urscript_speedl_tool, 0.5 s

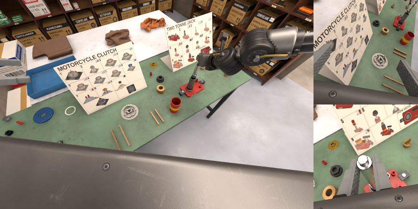R 226 398 510, -14 56 82, 99 1 16, 21. L -449 278 293, 62 53 58, 71 -5 -70, 110. Base. Camera 670, 0 86 51, 100 0 0

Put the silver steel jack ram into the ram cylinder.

speedl(in_tool([-0.022, 0.000, 0.014, 0.00, 0.00, 0.00]), a=5) # right
rq_move(252) # right
speedl(in_tool([0.000, 0.000, 0.000, 0.00, 0.00, 0.00]), a=5) # left
rq_move(0) # left
set_base([0.000, 0.000, 0.000])
